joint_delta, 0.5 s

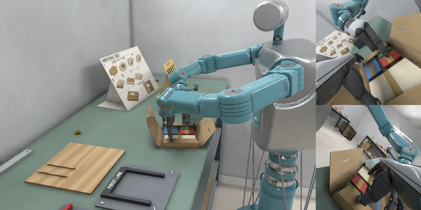R joints 86 8 -86 77 114 -50 -51, 448 139 51, -7 24 -97, -26 93 25, 48, tips 15 4 125, 15 91 126, 6 44 74. L joints 92 56 -94 96 114 -48 -47, 514 197 27, 2 -7 -100, -26 96 -8, 96, tips 16 37 106, 21 -130 107, 4 -131 108. Torso joints 254. Base. Camera 336 1349 583, 18 -92 -35, -98 -19 -1

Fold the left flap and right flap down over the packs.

R496500501499500502496498t500502500m500500500 L517478480496460482544500t499499501i500500500m500500500 B500500500
